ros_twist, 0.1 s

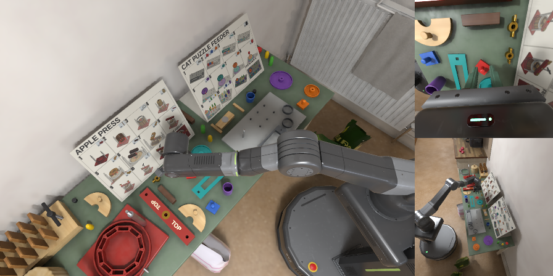R 469 632 85, 0 1 -100, 91 42 0, 26. Base. Camera 90 665 1068, 43 -16 -89, -40 -91 -3

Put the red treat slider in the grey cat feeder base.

twist: {linear: {x: 0.016, y: -0.072, z: -0.017}, angular: {x: 0.00, y: 0.00, z: 0.00}}
gripper: {position: 0.026}
cmd_vel: {linear: {x: 0.000, y: 0.000}, angular: {z: 0.00}}
